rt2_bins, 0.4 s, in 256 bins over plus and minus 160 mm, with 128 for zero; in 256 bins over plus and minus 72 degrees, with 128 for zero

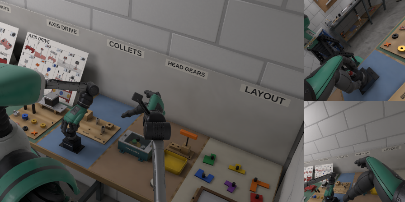R 432 -42 482, -4 85 -52, 94 21 27, 96, tips 15 -12 123, 21 106 124, 4 106 125, -13 107 122, -28 104 102. L 405 361 94, 0 0 -100, 99 16 0, 32, tips 16 -22 124, 23 -70 125, 6 -68 125, -10 -43 56, -22 -42 51. Base. Camera -178 -760 1148, 57 60 -57, 77 -63 10

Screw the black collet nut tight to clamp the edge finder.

0 128 128 128 128 128 128 0 128 128 128 128 128 128 128 128 128 128 128 128 128 128 128 128 129 128 128 128 148 165 128 141 130 128 124 129 128 124 129 128 128 128 128 128 128 128 128 128
